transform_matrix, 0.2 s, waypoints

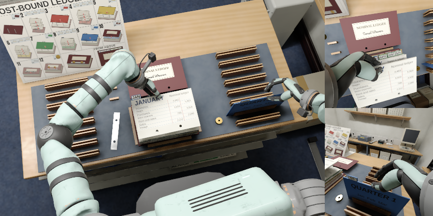R 356 -336 174, 14 61 -78, 99 -9 11, 13, tips 12 27 104, 18 52 105, 4 53 105. L 432 7 127, -67 -59 -44, -44 -15 88, 0, tips 16 -47 96, 18 -56 106, 4 -55 106. Base. Camera 57 90 1132, 32 -8 -95, -21 -98 1
right matrix: 0.002 0.990 0.141 0.356 0.789 -0.088 0.608 -0.336 0.614 0.110 -0.781 0.174; gripper: 0.013; thumb: 0.012 0.027 0.104; index: 0.018 0.052 0.105; middle: 0.004 0.053 0.105
left matrix: 0.591 -0.444 -0.674 0.432 -0.791 -0.153 -0.593 0.007 0.160 0.883 -0.441 0.127; gripper: 0.000; thumb: 0.016 -0.047 0.096; index: 0.018 -0.056 0.106; middle: 0.004 -0.055 0.106
base: 0.000 0.000 0.000

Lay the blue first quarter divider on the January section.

right matrix: 0.002 0.990 0.141 0.356 0.790 -0.088 0.607 -0.336 0.614 0.110 -0.782 0.172; middle: 0.004 0.052 0.106
left matrix: 0.591 -0.443 -0.674 0.432 -0.791 -0.153 -0.593 0.007 0.160 0.883 -0.440 0.123; thumb: 0.018 -0.057 0.090; index: 0.018 -0.047 0.104; middle: 0.004 -0.048 0.103
